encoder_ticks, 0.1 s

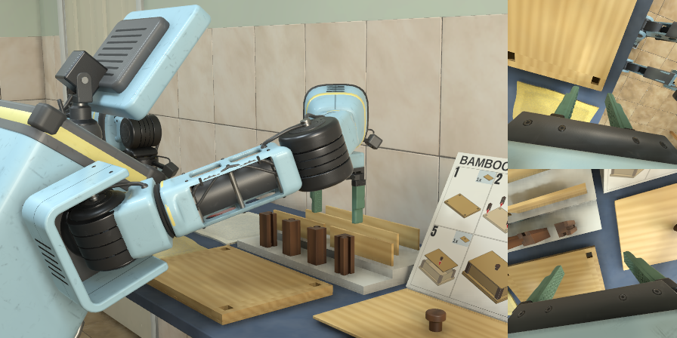R joints 145 31 -97 79 -73 97 -131, 588 -186 169, 0 0 -100, 0 -100 0, 110. L joints 143 46 -90 137 109 -90 5, 344 164 109, 0 -1 -100, -100 -8 0, 50. Torso joints 292. Base. Camera -349 -1274 503, 56 81 -17, 82 -57 -2
3697,2396,950,2952,1214,3154,557,110,3678,2577,1025,3610,3288,1030,2107,50,292,0,0,2048

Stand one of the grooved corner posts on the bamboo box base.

3697,2396,949,2952,1213,3154,556,110,3692,2552,1020,3551,3299,1022,2157,50,292,0,0,2048
